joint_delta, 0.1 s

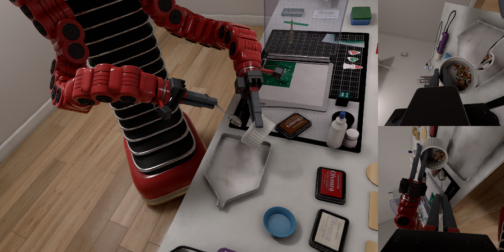R joints -32 9 25 26 -93 26 66, 534 183 128, 12 81 -58, -21 -55 -81, 7. L joints 18 4 22 28 78 -17 -103, 666 252 126, 89 -34 -32, -38 -15 -91, 9. Torso joints 605. Camera 1073 23 646, -68 10 -72, 34 92 -19

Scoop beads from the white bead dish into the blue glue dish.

R500500500500500500499494 L500500500500500500500491
